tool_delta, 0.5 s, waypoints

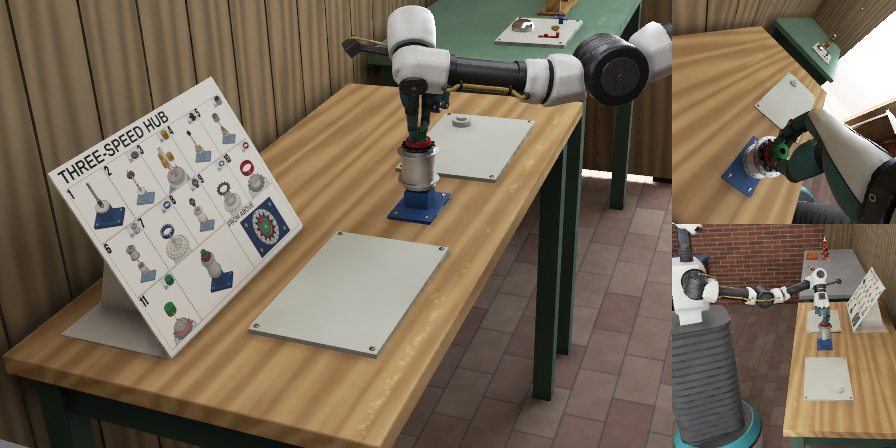R 104 584 1509, -1 100 0, 28 0 96, 18, tips 18 31 124, 24 63 125, 7 65 125, -10 43 56, -22 41 51. Base. Camera 735, -3 45 89, 100 6 0

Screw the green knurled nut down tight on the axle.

R497501499501499459506t500497500i500504500m500504500r500500501l500500500 B500500500
